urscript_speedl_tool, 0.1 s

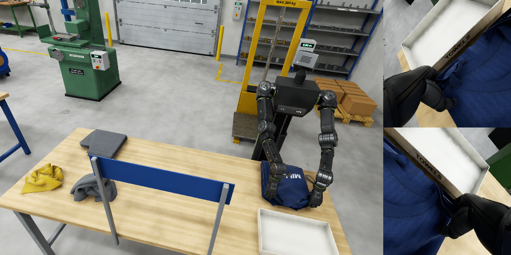R 565 1074 848, 9 90 43, -19 44 -88, 25, tips 13 21 105, 18 58 105, 3 58 105, -11 59 103, -23 60 92. L 782 1073 802, 9 90 42, 18 -43 88, 24, tips 13 -21 104, 18 -58 105, 3 -58 105, -11 -58 102, -23 -60 92. Base. Camera 1155, 4 58 81, 100 -7 0

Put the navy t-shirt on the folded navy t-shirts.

speedl(in_tool([0.004, 0.009, -0.003, -0.07, 0.02, -0.01]), a=5) # right
rq_move(177) # right
set_thumb([0.000, 0.000, 0.000]) # right
set_index([0.000, 0.000, 0.000]) # right
set_middle([0.000, 0.000, 0.000]) # right
set_ring([0.000, 0.000, 0.000]) # right
set_little([0.000, 0.000, 0.000]) # right
speedl(in_tool([0.002, -0.011, -0.011, 0.00, 0.00, 0.00]), a=5) # left
rq_move(179) # left
set_thumb([0.000, 0.000, 0.000]) # left
set_index([0.000, 0.000, 0.000]) # left
set_middle([0.000, 0.000, 0.000]) # left
set_ring([0.000, 0.000, 0.000]) # left
set_little([0.000, 0.000, 0.000]) # left
set_base([0.000, 0.000, 0.00])
